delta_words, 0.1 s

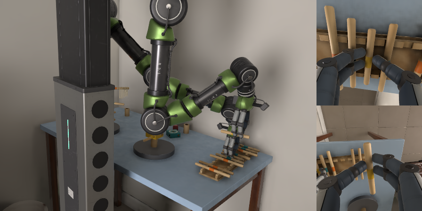R 314 367 1016, -11 99 -14, -60 -17 -78, 8, tips 0 -12 144, 12 12 146, -12 12 146. L 354 546 1232, -5 100 -5, 66 7 75, 11, tips 0 14 145, 12 -15 146, -12 -14 146. Base. Camera 582, 1 26 97, 100 -4 0

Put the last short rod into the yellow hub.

R right 0 close 8t500506498i500495498m500495498 L down 6 tipaway 0 open 1t500502501i500501500m500500500 B500500500
